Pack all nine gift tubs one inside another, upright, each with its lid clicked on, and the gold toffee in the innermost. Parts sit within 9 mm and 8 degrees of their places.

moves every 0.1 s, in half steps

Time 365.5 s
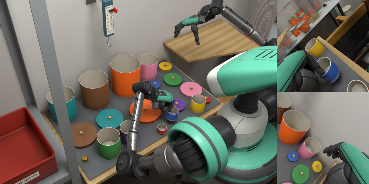C543 R562697554500600500415500553096t515488623i521606624m504606625r487607622l472604602e654692524 L540760492511599504407512465000t515459624i517448626m506455563r490457555l478459551e501743407

L501532504
L500512500
L500502500500500500500
hold
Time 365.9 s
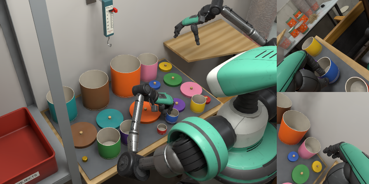C543 R562697553500600500415500553096t515488623i521606624m504606625r487607622l472604602e654692524 L540763492512599504407512466000t515459624i517448626m506455563r490457555l478459551e502744407

L500498500
hold
hold
hold
L499498498
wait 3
L500508500
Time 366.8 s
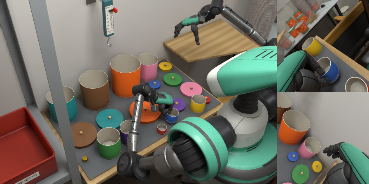C543 R562697554500600500415500553096t515488623i521606624m504606625r487607622l472604602e654692524 L540763492512599504407512466000t515459624i517448626m506455563r490457555l478459551e502744407

L500516500
L500518500
L500514500t502489497i502511496
L500508500t501496499i501504499
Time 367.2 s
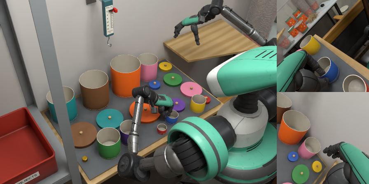C543 R562697554500600500415500553096t515488623i521606624m504606625r487607622l472604602e654692524 L540766492512599504407512466000t515459624i517448626m506455563r490457555l478459551e503745406

Lt500501500i500499500
Lt500501500i500499500
Lt500502500i499498500
Lt500502500i499498500
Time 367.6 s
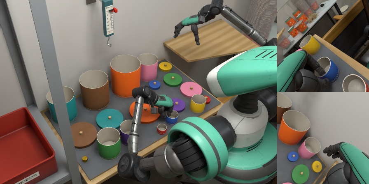C543 R562697554500600500415500553096t515488623i521606624m504606625r487607622l472604602e654692524 L540766492512599504407512466000t515462625i516446626m506455563r490457555l478459551e503745406

Lt500506499i499493499m500500502r500501501l500501501
Lt500511500i499489500r500501502l501502503
Lt500508500i499490500m500501507r500502506l500502505
Lm500503506r500501504
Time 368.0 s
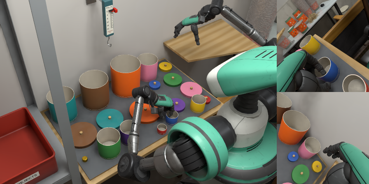C543 R562697554500600500415500553096t515488623i521606624m504606625r487607622l472604602e654692524 L540766492512599504407512466010t515471624i515436626m506456567r490459560l478461554e503745406

Lm500501507r500501506l500500502
Lm500500505r500501505l501499503
hold
Lr500500502
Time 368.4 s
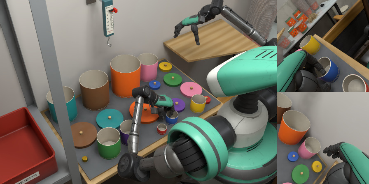C543 R562697554500600500415500553096t515488623i521606624m504606625r487607622l472604602e654692524 L540766492512599504407512466011t515471624i515435626m506457573r490460565l479460558e503745406

Lm500500501r500500501l500500502
hold
Ll500501501
L499496498
L499480498
L500458500t500502500i500498500
